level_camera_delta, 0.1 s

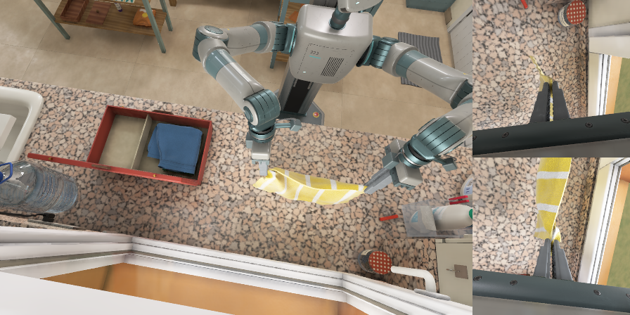R 95 765 214, 12 94 -33, -16 -31 -94, 5. L 423 767 157, -19 94 -28, -16 -31 -94, 6. Base. Camera 1987, 1 95 32, 100 -1 0

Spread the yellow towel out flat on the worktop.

R500500500500500500498 L500500500500500500501 B500500500
